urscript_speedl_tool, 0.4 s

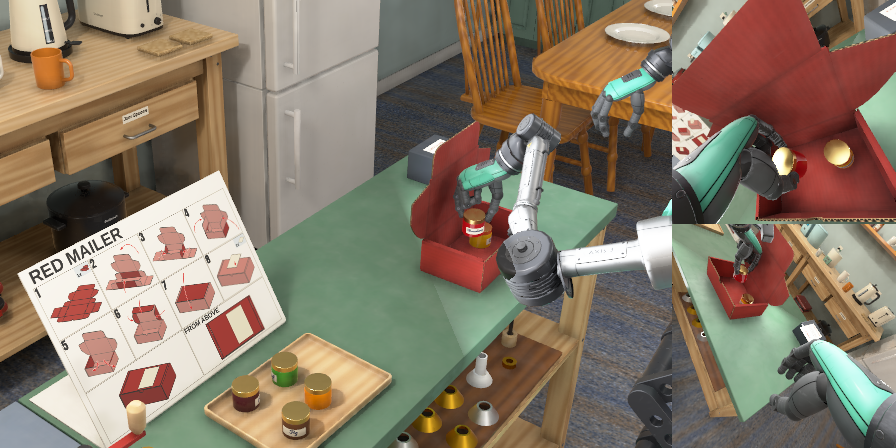R 615 789 1766, 0 100 0, -100 0 6, 31, tips 15 24 125, 21 70 125, 4 70 125, -12 70 121, -27 72 109. L 288 875 1545, 0 100 -1, 95 -1 -32, 22, tips 16 -21 124, 16 -72 125, 6 -45 63, -10 -43 56, -22 -41 51. Base. Camera 1805, 1 50 86, 100 -1 0

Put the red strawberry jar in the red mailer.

speedl(in_tool([0.000, 0.000, 0.000, 0.00, 0.00, 0.00]), a=5) # right
rq_move(173) # right
set_thumb([0.000, 0.000, 0.000]) # right
set_index([0.000, 0.000, 0.000]) # right
set_middle([0.000, 0.000, 0.000]) # right
set_ring([0.000, 0.000, 0.000]) # right
set_little([0.000, 0.000, 0.000]) # right
speedl(in_tool([0.029, 0.000, 0.024, 0.00, 0.00, 0.00]), a=5) # left
rq_move(235) # left
set_thumb([0.000, 0.000, 0.000]) # left
set_index([0.000, 0.000, 0.000]) # left
set_middle([0.000, 0.000, 0.000]) # left
set_ring([0.000, 0.000, 0.000]) # left
set_little([0.000, 0.000, 0.000]) # left
set_base([0.000, 0.000, 0.000])
